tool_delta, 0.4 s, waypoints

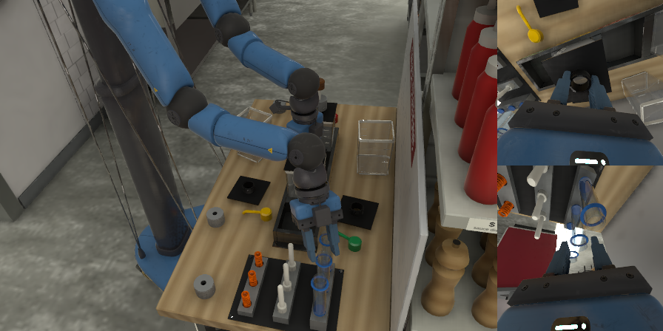R 83 741 569, 11 91 -41, 97 0 25, 41. L 81 754 909, 1 100 0, 71 0 71, 37. Base. Camera 920, -7 65 76, 99 10 0

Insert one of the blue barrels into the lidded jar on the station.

R502499502500500500472 L500500503500500500487 B500500500
